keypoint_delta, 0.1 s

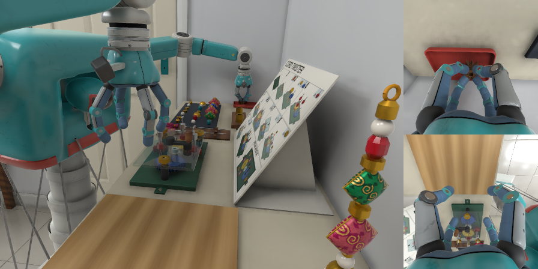R -106 144 408, 0 100 0, -61 0 79, 80, tips 0 -47 123, 46 0 123, 0 46 123, -46 0 123. L 212 274 1286, 6 98 19, -78 17 -60, 13, tips 0 13 120, 13 0 120, 0 -13 120, -13 0 120. Base. Camera 314, 1 34 94, 100 -3 0

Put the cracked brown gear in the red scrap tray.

R500500500498501503503500496t500500500i500500500m500500500r499500500 L499508500510499507491503492t500479485i469500475m500531475r530500476 B500500500
